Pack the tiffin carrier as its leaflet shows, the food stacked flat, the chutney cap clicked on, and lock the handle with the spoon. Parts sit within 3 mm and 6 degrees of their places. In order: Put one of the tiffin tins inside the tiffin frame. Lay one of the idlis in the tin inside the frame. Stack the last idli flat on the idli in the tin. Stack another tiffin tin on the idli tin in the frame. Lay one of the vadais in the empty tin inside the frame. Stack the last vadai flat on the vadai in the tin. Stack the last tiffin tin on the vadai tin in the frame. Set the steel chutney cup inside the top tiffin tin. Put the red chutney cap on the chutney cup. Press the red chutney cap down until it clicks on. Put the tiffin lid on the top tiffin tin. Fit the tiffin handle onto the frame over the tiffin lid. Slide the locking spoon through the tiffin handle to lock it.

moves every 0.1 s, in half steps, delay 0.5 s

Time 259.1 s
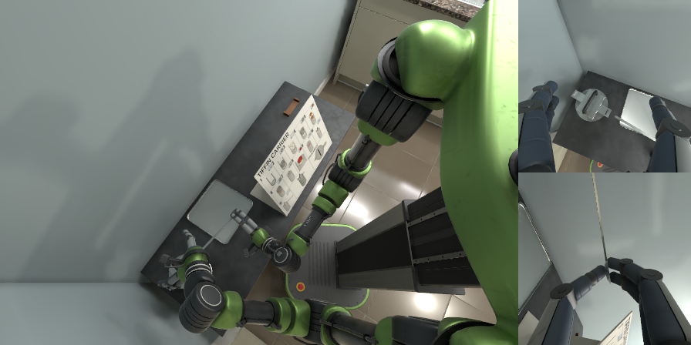C568 R472739308427490568507401493000t500494645i512511647m488512646e567710334 L435698268436574520530500595126t500575645i512427647m488426646e534707227

hold
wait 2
R503500503
hold
hold
R503498500
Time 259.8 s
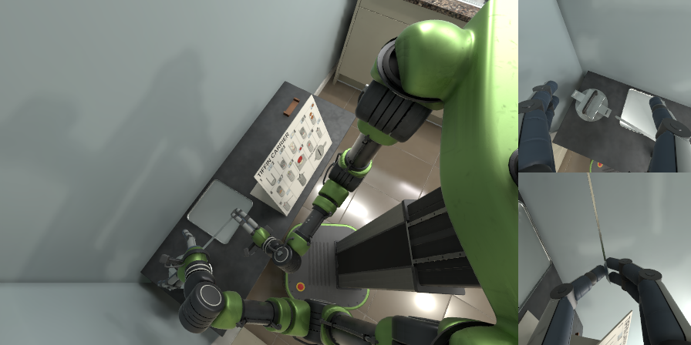C568 R472739308427490568507401493000t500494646i512510647m488512646e567710334 L435698268436574520530500595126t500575645i512427647m488426646e534707227

hold
Rt500512494i500489495m500490496
hold
R497500497497498503500
R492500491493496507500
R485500487490496509500
R482500481488496511500
R482500481
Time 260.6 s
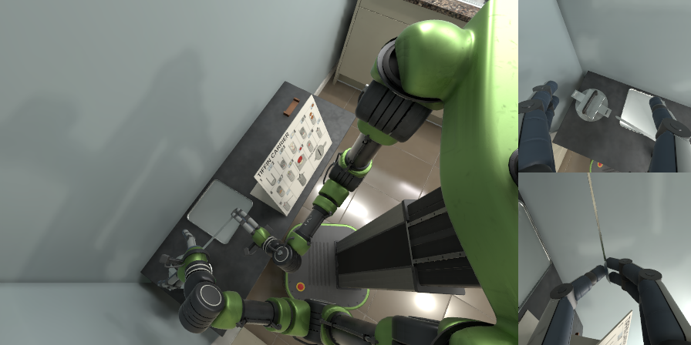C568 R472739308427490568507401493000t500494646i512510647m488512646e568710335 L435698268436574520530500595126t500575645i512427647m488426646e534707227

R485502484496498504500
R491500490
hold
hold
hold
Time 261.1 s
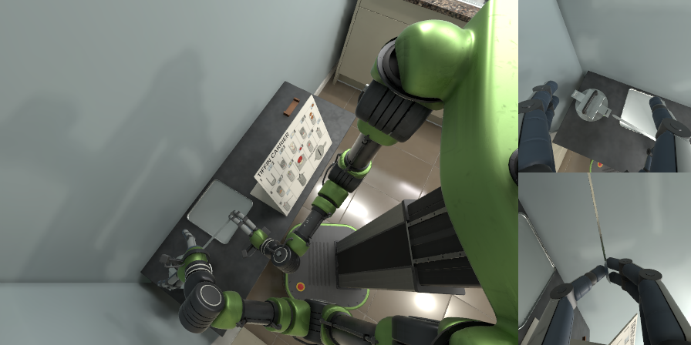C568 R469740305426490567513401499000t500494646i512510647m488512646e566710333 L435698268436574520530500595126t500575645i512427647m488426646e534707227

hold
R501500499
R500500497
R496498493
R493498490
R492498488
R493498490
